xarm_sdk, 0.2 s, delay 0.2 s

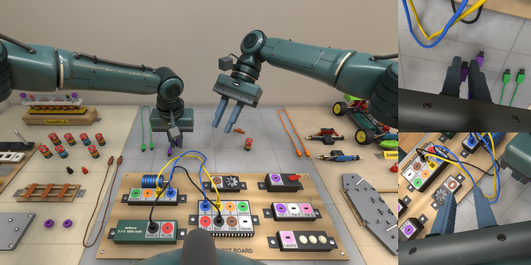R 496 -60 962, -51 39 -77, 61 79 -1, 26. L 525 68 865, 6 -2 -100, 4 100 -2, 12. Base. Head 0 43. Camera 112 0 1296, 73 0 -68, 0 -100 0
right.set_servo_cartesian([495.6, -59.6, 961.8, -179.6, -39.9, 142.1])
right.set_gripper_position(200)
left.set_servo_cartesian([524.6, 68.2, 864.7, -178.8, 3.4, 178.0])
left.set_gripper_position(92)
base.move(0.0, 0.0, 0.0)
head.move(0.0, 43.1)

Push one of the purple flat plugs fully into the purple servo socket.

right.set_servo_cartesian([495.6, -59.5, 962.1, -179.6, -39.8, 142.1])
left.set_servo_cartesian([511.6, 72.1, 896.2, -175.8, 16.1, 169.1])
left.set_gripper_position(0)
